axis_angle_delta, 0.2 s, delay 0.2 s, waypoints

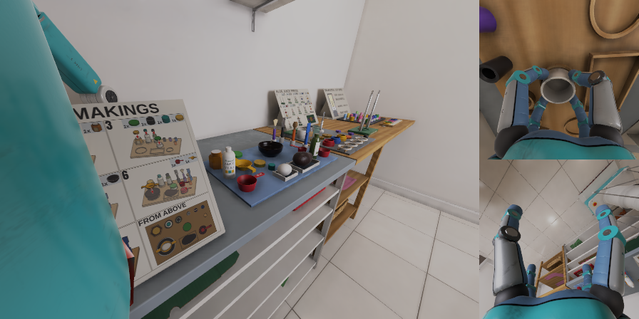R 410 -389 354, 0 0 -100, 1 100 0, 126, tips 0 -73 123, 72 0 123, 0 72 123, -72 0 123. L 149 737 45, 1 0 -100, 78 -62 0, 44, tips 0 27 123, 29 0 123, 0 -30 123, -28 0 123. Base. Head 50 25. Camera 136 70 292, 58 69 -42, 76 -64 0

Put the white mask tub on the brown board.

right position: 0.1 0.0 0.1; rotation: -0.32 -0.47 0.83 0.4; thumb: 0.0 0.0 0.0; middle: 0.0 0.0 0.0; ring: 0.0 0.0 0.0
left position: -0.1 -0.1 -0.1; rotation: 0.12 -0.13 -0.98 0.2; gripper: 5.2; thumb: 0.0 0.5 -0.1; index: 0.4 0.0 0.0; middle: 0.0 -0.4 0.0; ring: -0.5 0.0 0.0
base: 0.0 0.0 0.0
